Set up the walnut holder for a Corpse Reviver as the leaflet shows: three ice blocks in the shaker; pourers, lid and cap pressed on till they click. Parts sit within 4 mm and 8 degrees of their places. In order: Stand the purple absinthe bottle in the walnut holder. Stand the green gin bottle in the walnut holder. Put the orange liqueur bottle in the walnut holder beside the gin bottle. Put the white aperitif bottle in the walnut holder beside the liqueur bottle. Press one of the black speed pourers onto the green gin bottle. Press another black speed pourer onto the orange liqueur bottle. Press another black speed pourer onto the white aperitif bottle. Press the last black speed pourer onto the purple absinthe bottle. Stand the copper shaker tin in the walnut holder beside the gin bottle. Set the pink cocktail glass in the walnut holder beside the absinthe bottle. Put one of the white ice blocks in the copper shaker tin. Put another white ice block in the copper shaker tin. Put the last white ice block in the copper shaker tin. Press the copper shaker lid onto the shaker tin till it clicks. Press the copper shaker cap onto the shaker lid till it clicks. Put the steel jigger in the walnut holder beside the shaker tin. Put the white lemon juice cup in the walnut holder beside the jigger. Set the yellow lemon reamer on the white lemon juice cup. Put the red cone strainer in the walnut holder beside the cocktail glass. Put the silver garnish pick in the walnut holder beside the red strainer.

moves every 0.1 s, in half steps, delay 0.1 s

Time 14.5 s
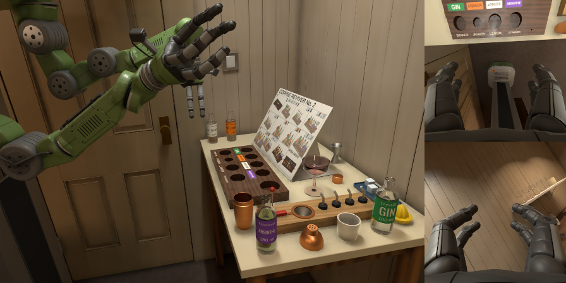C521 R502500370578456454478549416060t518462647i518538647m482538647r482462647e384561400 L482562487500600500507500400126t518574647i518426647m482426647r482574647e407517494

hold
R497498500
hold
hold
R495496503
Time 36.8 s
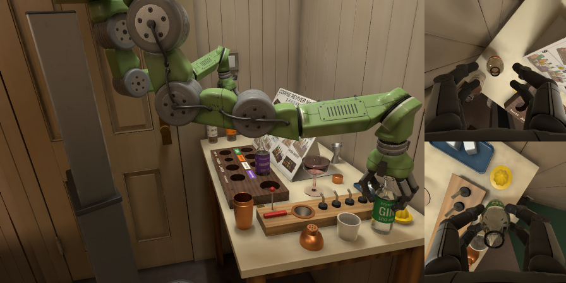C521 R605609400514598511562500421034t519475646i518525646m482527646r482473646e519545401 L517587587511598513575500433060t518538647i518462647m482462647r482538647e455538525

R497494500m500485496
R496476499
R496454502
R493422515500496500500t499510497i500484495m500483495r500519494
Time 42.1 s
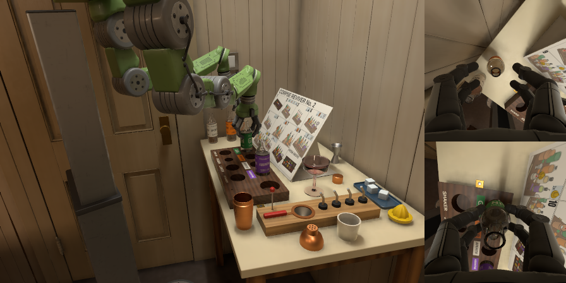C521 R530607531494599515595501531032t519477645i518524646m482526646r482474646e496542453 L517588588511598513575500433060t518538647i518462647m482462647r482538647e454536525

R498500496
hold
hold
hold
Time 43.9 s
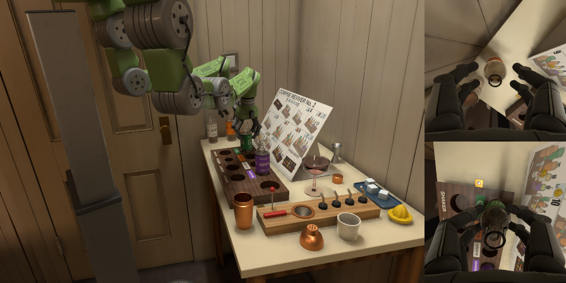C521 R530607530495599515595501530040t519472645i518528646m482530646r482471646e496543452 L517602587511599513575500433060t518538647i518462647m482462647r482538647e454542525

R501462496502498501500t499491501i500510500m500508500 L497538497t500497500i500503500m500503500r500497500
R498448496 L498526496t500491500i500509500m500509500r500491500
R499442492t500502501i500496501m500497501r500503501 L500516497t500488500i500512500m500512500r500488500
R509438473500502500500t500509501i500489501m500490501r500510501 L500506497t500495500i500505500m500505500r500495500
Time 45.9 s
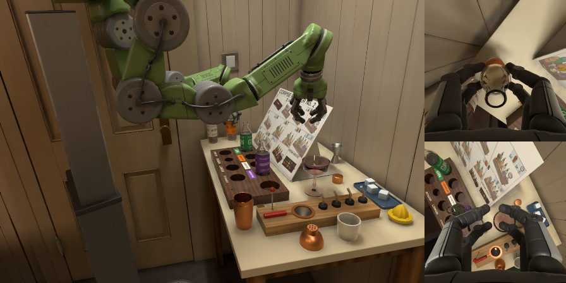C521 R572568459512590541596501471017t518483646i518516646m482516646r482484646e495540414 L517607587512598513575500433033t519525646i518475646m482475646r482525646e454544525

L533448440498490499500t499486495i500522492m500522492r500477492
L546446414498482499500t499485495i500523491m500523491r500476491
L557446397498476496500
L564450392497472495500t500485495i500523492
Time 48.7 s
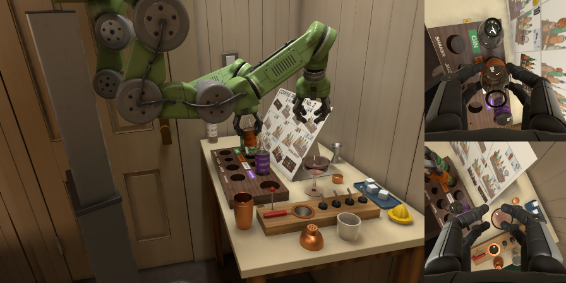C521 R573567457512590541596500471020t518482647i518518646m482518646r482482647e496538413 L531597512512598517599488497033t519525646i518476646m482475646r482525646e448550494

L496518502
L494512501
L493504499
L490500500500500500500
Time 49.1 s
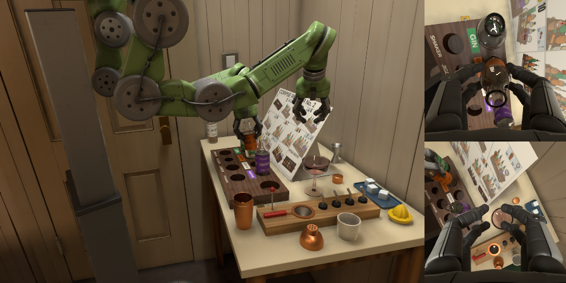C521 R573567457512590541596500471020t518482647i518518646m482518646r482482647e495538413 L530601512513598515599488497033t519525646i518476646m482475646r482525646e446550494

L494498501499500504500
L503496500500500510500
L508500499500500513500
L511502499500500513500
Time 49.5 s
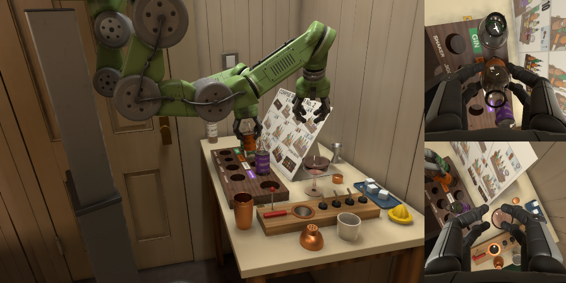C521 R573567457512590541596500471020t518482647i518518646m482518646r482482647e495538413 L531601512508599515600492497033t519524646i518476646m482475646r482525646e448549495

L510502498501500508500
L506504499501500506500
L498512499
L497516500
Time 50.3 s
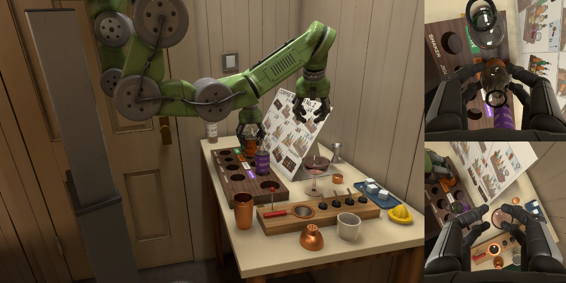C521 R573567457512590541596500471020t518482647i518518646m482518646r482482647e495538413 L533607512501599515600499497033t519525646i518476646m482475646r482525646e455549495

hold
hold
hold
R508508491497502500500e510510500 L497500500t500492498i501512497m501512497r501487496e502498501
R521520481497508500500 L497500500500502500500t499500500i500501500m500501500r500499500
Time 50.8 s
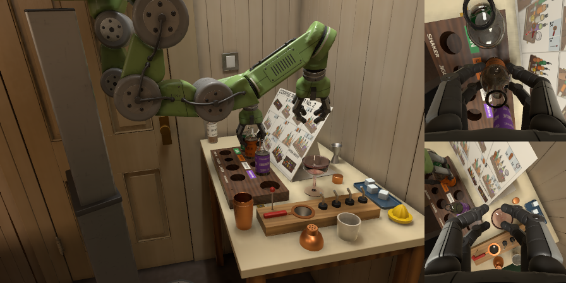C521 R573567457512590541596500471020t518482647i518518646m482518646r482482647e495538413 L533607512502599515600499497033t519525646i518476646m482475646r482525646e455549495

R536536468493522502500 Lt500501500i500499500m500499500r500501500
R547548458488538506500 L497500500502502501500t500501500i500498500m500498500r500501500
R553558450481552511500 Lt500501500i500498500m500498500r500501500
R556560447477562512500 L497498500t500502500i500497500m500497500r500502500
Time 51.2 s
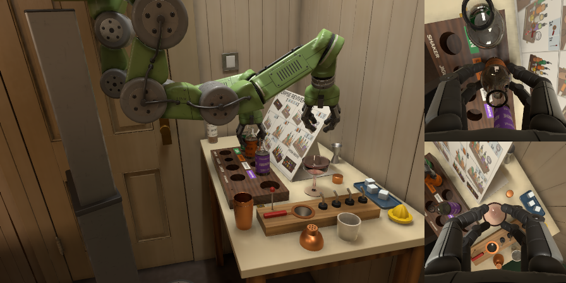C521 R581575450515593534590501456020t518482647i518518646m482518646r482482647e499541413 L533607512502599516600499496037t519527646i518474646m482474646r482528646e455549495

R555562444479568514500 L497482500t500509500i500490500m500491500r500509500
R554564443482568516500 L497464500498496499500t500505500i500497500m500497500r500504500
R552564442484568520500 L497450500t500508500i500493500m500493500r500507500
R553562440485568521500 L496442505i500495500m500494500r500505500
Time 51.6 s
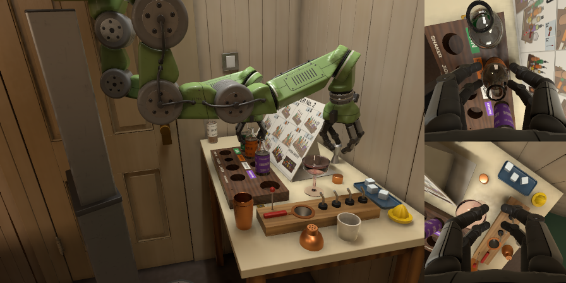C521 R594590437513599510555501417020t518482647i518518646m482518646r482482647e513539415 L533603512502599515600499497050t519533646i518468646m482468646r482533646e455546495

R551558443488562518500 L495438522500504500500
R546552447493550515500 L492436545500508500500
R534540458495532509500 L485438573502516501500
R521526471497516503500 L474442592502524501500
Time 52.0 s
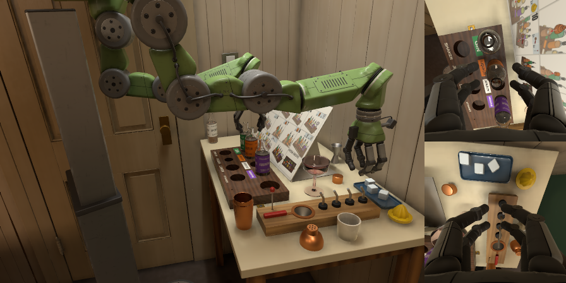C521 R604602426501600501521500402020t518482647i518518646m482518646r482482647e526535415 L532591516503599515600498494058t519537646i518463646m482462646r482537646e455542496

R508512486 L457456604502530501500
Re506498499 L443474606502532501500e473496530
L434490604502532501500
L428500601502532501500
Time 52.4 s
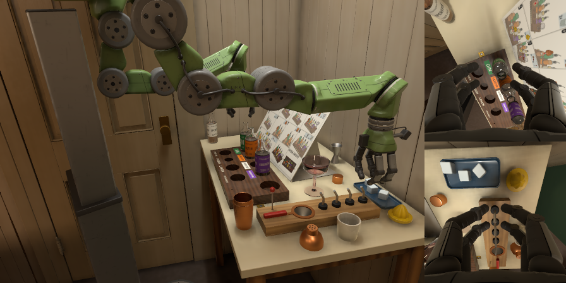C521 R607606422500600500514500401020t518482647i518518646m482518646r482482647e531533414 L523582540506599515596499471059t519537646i518463646m482462646r482538646e448539504

L427508600502534501500
R498500499 L428512599503534500500
L430514600503532500500
L429514597502532501500
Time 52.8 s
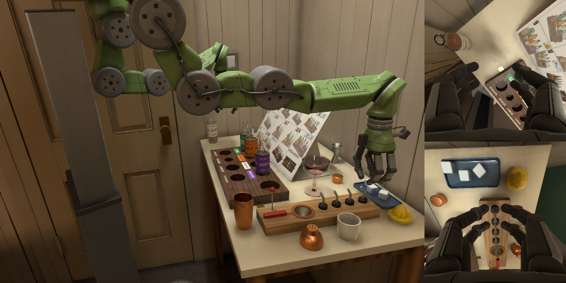C521 R607606422500600500514500401020t518482647i518518646m482518646r482482647e531534414 L510583559509599514587499451059t519537646i518463646m482462646r482538646e442539507

L431514591502526501500
L438514583503520500500
L451512563503512500500
L466506542
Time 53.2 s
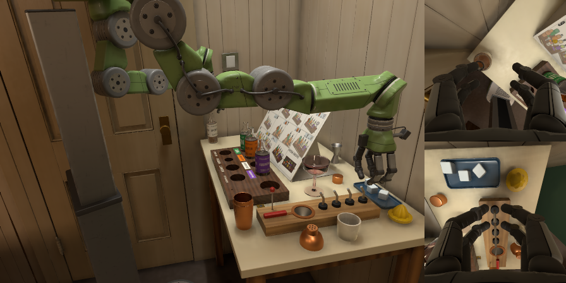C521 R607606422500600500514500401020t518482647i518518646m482518646r482482647e531534414 L494587581512599512575499434059t519537646i518463646m482462646r482538646e438539514

L484502520
hold
hold
hold
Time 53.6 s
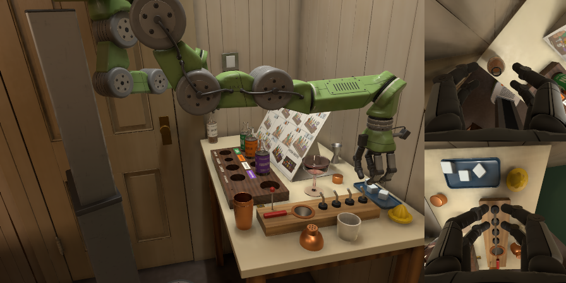C521 R607606422500600500514500401020t518482647i518518646m482518646r482482647e531534414 L491588585512598513575500434059t519537646i518463646m482462646r482538646e438539516

hold
hold
L498500499
R499498502
hold
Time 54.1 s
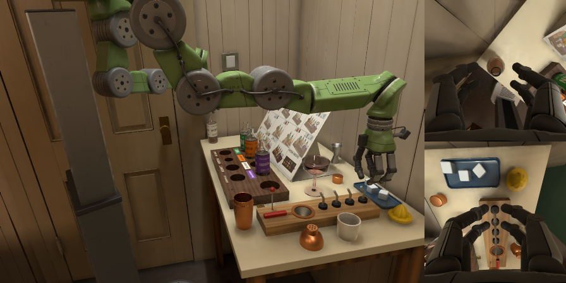C521 R607606422500600500514500401020t518482647i518518646m482518646r482482647e531534414 L492588585512598513575500434059t519537646i518463646m482462646r482538646e438539516

hold
R498498499
hold
L498506499
L498518499
L500532497500502500500
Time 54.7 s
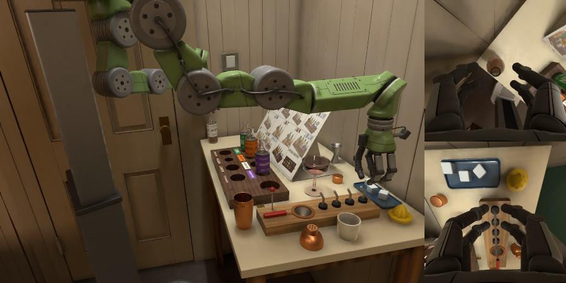C521 R608606422500600500514500401020t518482647i518518646m482518646r482482647e531533414 L492589585512598513575500434059t519537646i518463646m482462646r482538646e438540515

L500546497
L498554499
L497556500
L497552500
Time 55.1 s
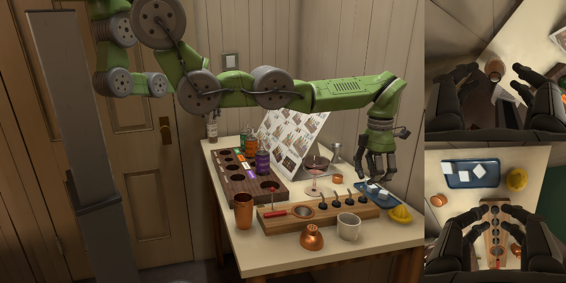C521 R608606422500600500514500401020t518482647i518518646m482518646r482482647e531533414 L492597584511599513574500433059t519537646i518463646m482462646r482538646e438543515

L497544500
L498534499t500495500i500505500m500505500r500495500
L498522499t500489500i500511500m500511500r500489500
L498512499t500488500i500512500m500512500r500488500
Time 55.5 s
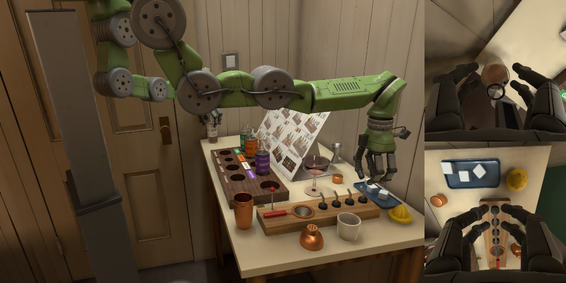C521 R608606422500600500514500401020t518482647i518518646m482518646r482482647e531533414 L492608584512599513574500433055t519535646i518465646m482464646r482536646e438548515

Lt500497500i500503500m500504500r500496500
Lt500495499i500507499m500507499r500492498
Lt500490497i500516496m500516496r500484496
Lt500482495i500525492m500525492r500475492
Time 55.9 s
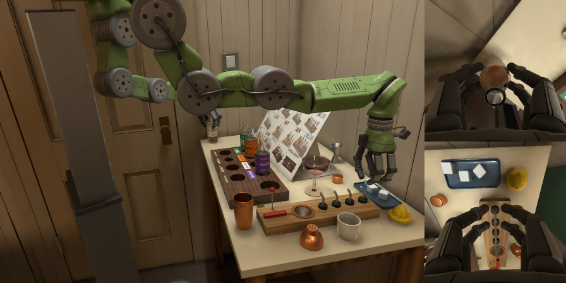C521 R608606422500600500514500401020t518482647i518518646m482518646r482482647e531533414 L492609584512598513574500433038t519527646i518473646m482472646r482527646e438548515

Li500524492m500524492
L498490499m500522492r500477492
L500478497
L514462489501498498500
L536452475500494500500
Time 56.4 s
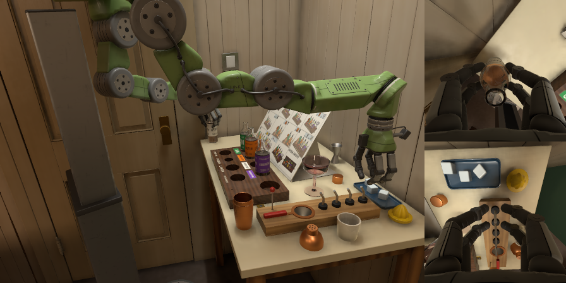C521 R608606422500600499514499401020t518482647i518518646m482518646r482482647e531533414 L492608584512599513574500433034t519524646i518475646m482475646r482525646e438547515

L558444460498488499500
L577440446500482497500
L587442437498476496500
L591444432498474496500
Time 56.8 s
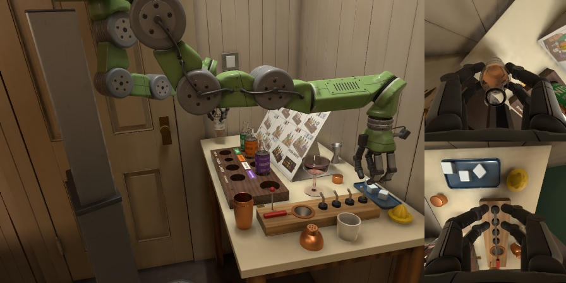C521 R608606422500600499514499401020t518482647i518518646m482518646r482482647e531534414 L504597576511598514580499440033t519524646i518475646m482475646r482525646e442544513

L591450429497474495500
L589454425497472495500
L587456421497472495500
L583462416498472496500
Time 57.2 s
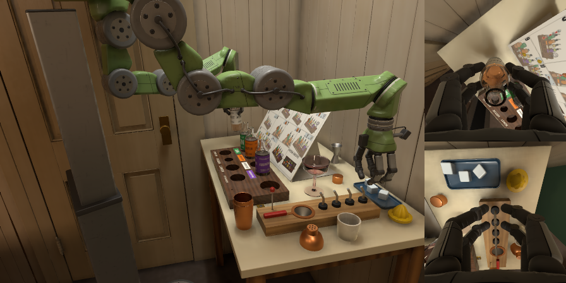C521 R608606422500600499514499401020t518482647i518518646m482518646r482482647e531534414 L527586559511598514591495459033t519524646i518475646m482475646r482525646e455539511

L579470409499472494500
L569480402498472493500
L558490393498472493500
L545498384498472493500
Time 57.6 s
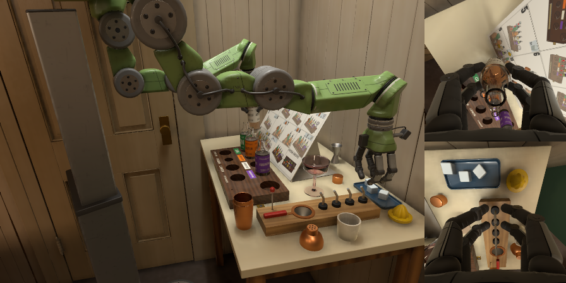C521 R608606422500600499514499401020t518482647i518518646m482518646r482482647e531534414 L542581542511598516597493477033t519524646i518475646m482475646r482525646e463537507

L529504382499476494500
L513510379498482496500
L492520383497488497500
L470532391
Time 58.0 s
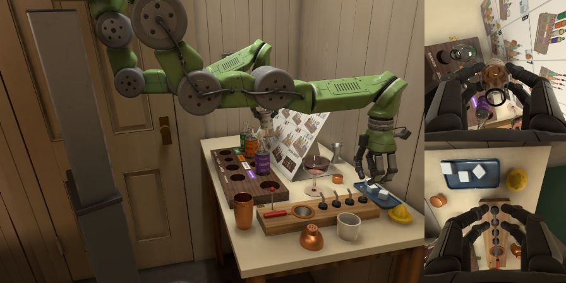C521 R608606422500600500514500401020t518482647i518518646m482518646r482482647e531534414 L550583514512598517599489496033t519524646i518475646m482475646r482525646e466540495

L450544409
L433550433
L433546456
L446534474
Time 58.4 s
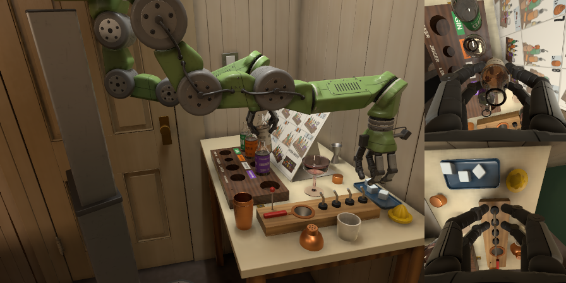C521 R608606422500600500514500401020t518482647i518518646m482518646r482482647e531534414 L541592497512598517599489497033t519524646i518475646m482475646r482525646e457547490

L466520488
L485508496
hold
hold
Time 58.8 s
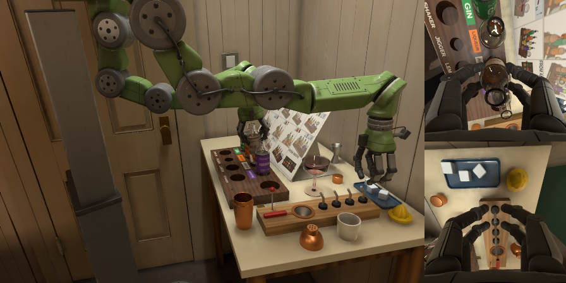C521 R608606422500600500514500401020t518482647i518518646m482518646r482482647e531533414 L533597493512598517599488497033t519524646i518475646m482475646r482525646e450551489

hold
hold
L494496501
L493496502
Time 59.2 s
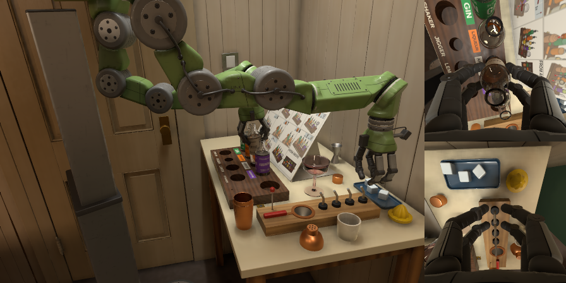C521 R608606422500600500514500401020t518482647i518518646m482518646r482482647e531533414 L534597493512598517599489497033t519524646i518475646m482475646r482525646e450551489

hold
hold
hold
L500504500
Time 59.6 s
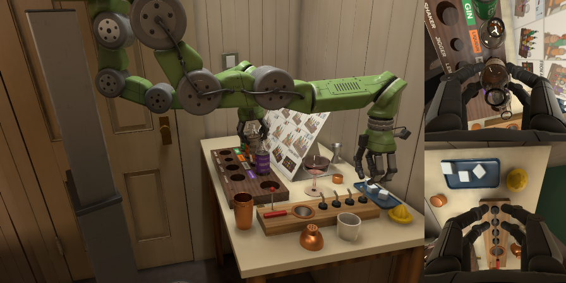C521 R608606422500600500514500401020t518482647i518518646m482518646r482482647e531533414 L533597493512598517599489497033t519524646i518475646m482475646r482525646e450551489

L502512501
L499512502
L497508500500500497500
L492504501
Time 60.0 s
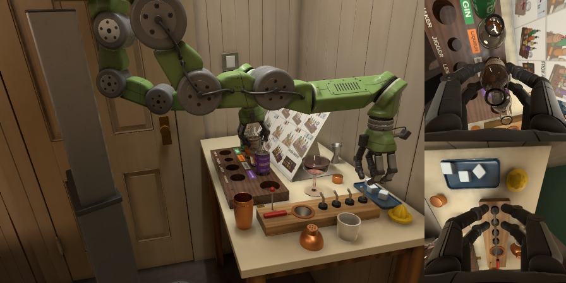C521 R608606422500600500514500401020t518482647i518518646m482518646r482482647e531534414 L534600493512598517599489497033t519524646i518475646m482475646r482525646e450551489

L489500501500500500500
L494496501499500504500
L500498500500500510500
L508500499500500513500
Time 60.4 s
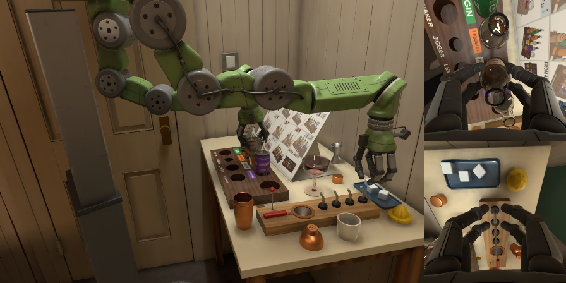C521 R608606422500600500514500401020t518482647i518518646m482518646r482482647e531534414 L533600493509598516600492497033t519524646i518475646m482475646r482525646e451551489

L513502500500500513500
L508504499501500508500
L504504501501500506500
L500512500
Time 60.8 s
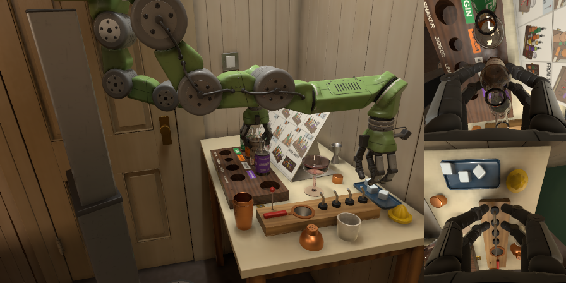C521 R608606422500600500514500401020t518482647i518518646m482518646r482482647e531534414 L536602493501599517600499497033t519524646i518475646m482475646r482525646e458549489

L497516500
L496516499
L497514500
L497510500
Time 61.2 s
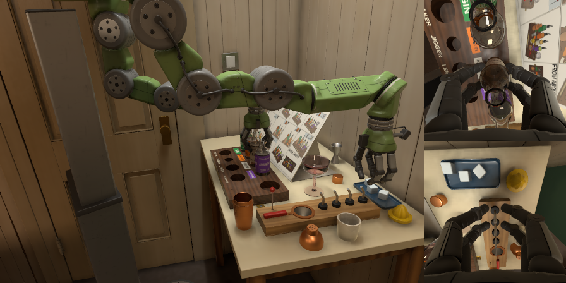C521 R608606422500600500514500401020t518482647i518518646m482518646r482482647e531534414 L535606493501599517600500497033t519524646i518475646m482475646r482525646e458550489

L497504500
L497498500
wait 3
L497498500
L497500500
hold
hold
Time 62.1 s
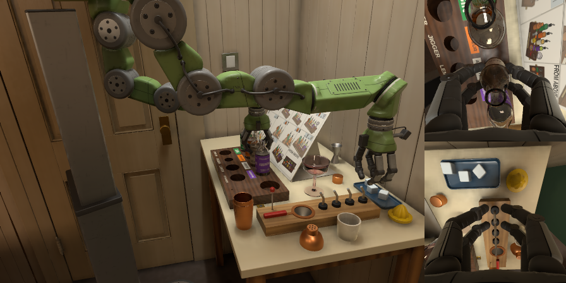C521 R608606422500600500514500401020t518482647i518518646m482518646r482482647e531533414 L536607493501599517600499497033t519524646i518475646m482475646r482525646e458551489

R496508502 L496502502500502500500t499492498i501512497m501511497r501488497
R497520503 Lt500499500i500500501m500500501r500499500
R497532503 Lt500501500i500499500m500499500r500501500
R497538503 L497502500500502500500t500501500i500498500m500499500r500501500
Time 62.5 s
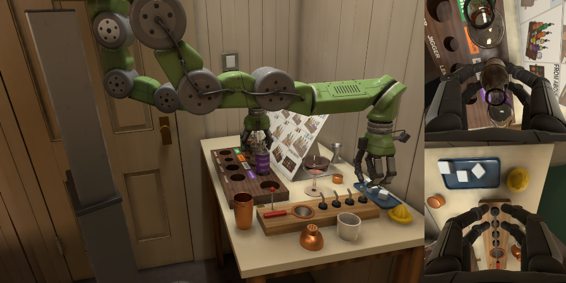C521 R608610422500600500514500401020t518482647i518518646m482518646r482482647e532535414 L536607493501599517600499496036t519526646i518474647m482474646r482526646e458551489

R496540502 Lt500502500m500498500r500502500
R497534500t500503500i500498500m500498500r500503500 L496498502t500502500i500498500m500497500r500502500
R497524500t500505500i500496500m500495500r500505500 L497482500t500510500i500491500m500491500r500509500
R496514499t500505500r500505500 L498460499500498500500t499504500i500497500m500496500r500505500
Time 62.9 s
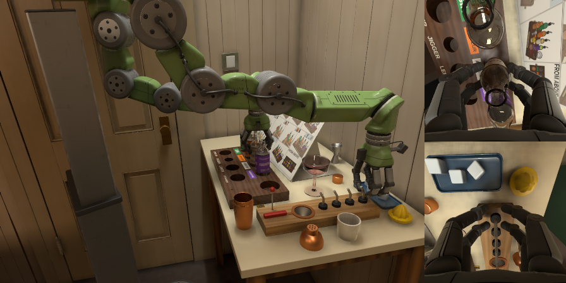C521 R608618422500600500514500401017t518484647i518517646m482516646r482484647e533537414 L536606493501599517600499495043t519529646i518471646m482470646r482529646e458550489

Rt500505500i500496500m500495500r500505500 L497442500t499507500i500493500m500493500r500508500
Rt500505500i500496500m500495500r500505500 L493430502503502500500t499507500i500492500m500493500r500508500
R496498502t500505500i500496500m500495500r500505500e500510500 L480420509506522499500
Rt500505500i500495500m500495500r500505500e500514500 L461416520511544499500
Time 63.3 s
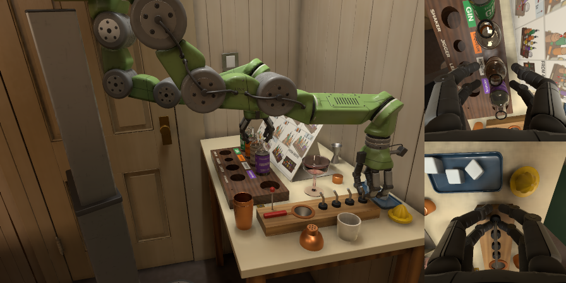C521 R608619422500600500514500401007t518490647i518513646m482511647r482489647e533537414 L535594493502598518600499493058t518537646i518463646m482463646r482537646e458546489

Rt500505500i500495500m500498500r500506500 L442428530515562497500e428488506
Rt500504500i500495500m500500499r500500499 L426444538517572495500e407510510
R496498499i500495500m500500499r500500499e503500500 L418462544515576494500e395532513
Rt500502499i500498499m500496499r500505498e503494500 L415474547513576493500
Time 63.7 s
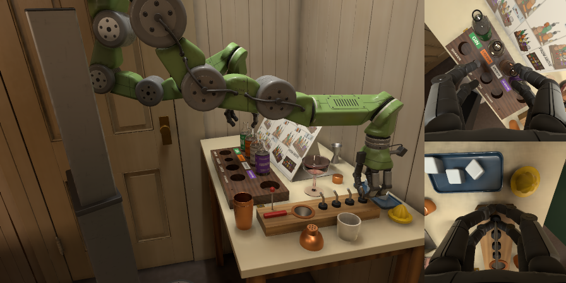C521 R608619422500600500514500401000t518494647i518508647m482511647r482490647e532540414 L521579501518595524582498443064t518540646i518460646m482461646r482540646e437546491

Rt500505497i500493496m500490497r500511496 L408490547513576493500
Rt500504498i500496497m500493498r500509498 L403498540510576490500
L400508532508570491500
L402510526506558492500
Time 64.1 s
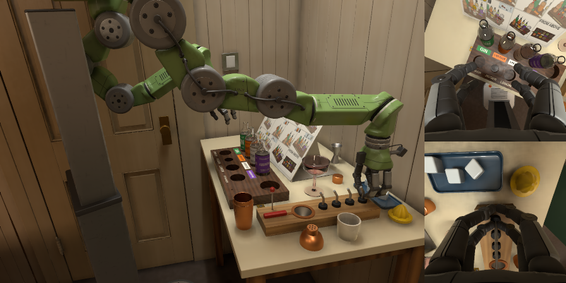C521 R608619422500600500514500401000t518495646i518508646m482510647r482492647e533539414 L502578509537592515540499408064t518540646i518460646m482461646r482540646e407549490

Rr500507497 L421510518504536495500
R497496500 L446508513501518498500
R500484500 L474506507
R500470503 L490502502
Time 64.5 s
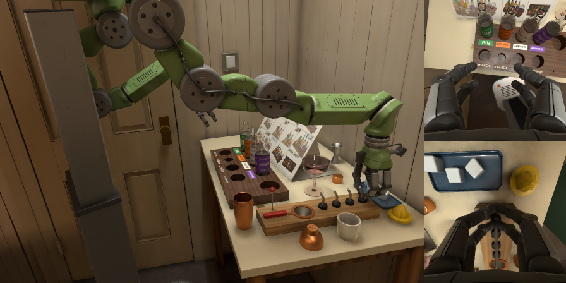C521 R607618422500600500514500401000t518495646i518508646m482510647r482492647e533539414 L490579512542590510522500403064t518540646i518460646m482461646r482540646e396549484

R496448505500498500500
R489428514502496501500t500502498 L497500500
R477410535503488500500
R461406561504476501500t500502499
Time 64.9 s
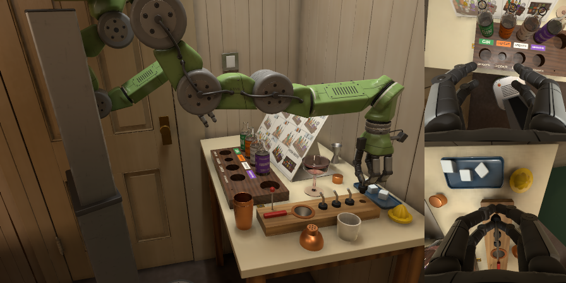C521 R606604426500600501518501402000t518495646i518508646m482510647r482492647e529535415 L490580512541591510523500403064t518540646i518460646m482461646r482540646e395550483

R449414582505466504500e469484529
R443428596505460504500
R438444602506454505500
R435454607508452506500
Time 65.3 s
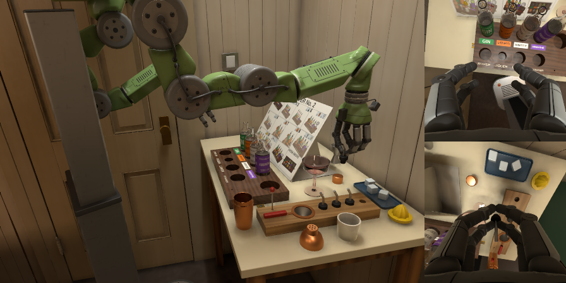C521 R595588445499600504545504411000t518495646i518508646m482510647r482492647e521532421 L490580512541591510523500403064t518540646i518460646m482461646r482540646e395550483

R430462608508452506500
R426468607506452505500
R425476606505452507500
R425480606505452509500i500497499
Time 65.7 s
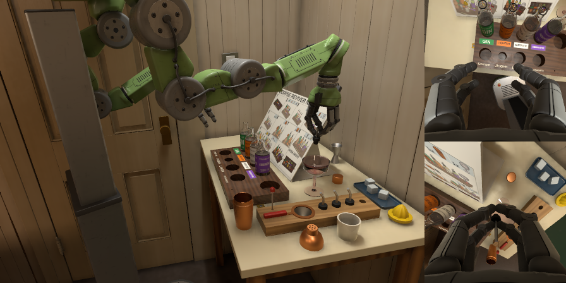C521 R580581468494600507573509432000t518495646i518508646m482510647r482492647e515528429 L490580512541591510523500403064t518540646i518460646m482461646r482540646e395550483

R425484609505452509500
R425486609505452507500
R425488609505452507500t500502499
R426488607504452508500
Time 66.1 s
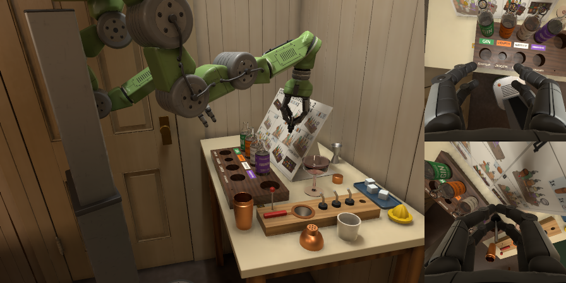C521 R566578488487599506589514458000t518495646i518508646m482510647r482492647e513525437 L490580512541591510523500403064t518540646i518460646m482461646r482540646e395550483

R423490608502452510500
R423492605504454508500
R423494605504456508500
R424498603502458507500
